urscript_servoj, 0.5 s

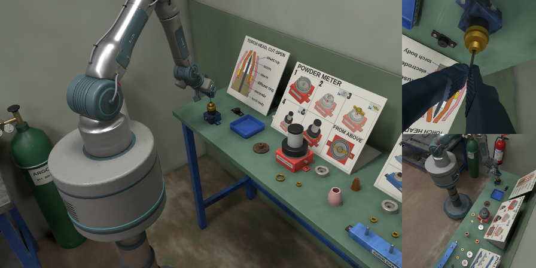R joints -17 50 119 -1 -28 1, 615 176 135, 61 19 -77, -28 96 1, 3. Torso joints 411. Camera -317 -992 1006, 48 65 -59, 76 -64 -11
servoj([-0.2901, 0.8736, 2.0692, -0.0121, -0.4955, 0.0226])
rq_move(248)
set_torso([0.411])

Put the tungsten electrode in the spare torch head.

servoj([-0.2885, 0.9261, 2.0490, -0.0134, -0.5297, 0.0221])
rq_move(255)
